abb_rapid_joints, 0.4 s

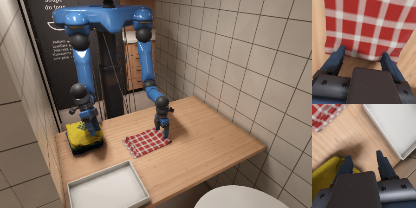R joints 15 13 121 15 -112 -69, 529 -284 175, 40 13 -91, 82 -49 29, 56. L joints -13 21 85 0 -105 -73, 548 108 30, 1 0 -100, -100 -6 -1, 84. Torso joints 667. Base. Camera 1379 -391 829, -75 41 -52, 47 88 1
T_ROB_R: MoveAbsJ [15.2,12.9,120.7,14.5,-111.7,-69.1], vmax, fine, tool0;
T_ROB_R: g_MoveTo 56.0;
T_ROB_L: MoveAbsJ [-13.1,20.7,84.7,-0.3,-105.1,-73.2], vmax, fine, tool0;
T_ROB_L: g_MoveTo 84.3;
Set_torso [667.1];
Set_base [0.0,0.0,0.0];

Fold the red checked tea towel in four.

T_ROB_R: MoveAbsJ [15.2,12.9,120.6,14.5,-111.7,-69.1], vmax, fine, tool0;
T_ROB_L: MoveAbsJ [-13.8,20.8,83.0,-0.3,-103.4,-72.5], vmax, fine, tool0;
Set_base [0.0,0.1,0.0];
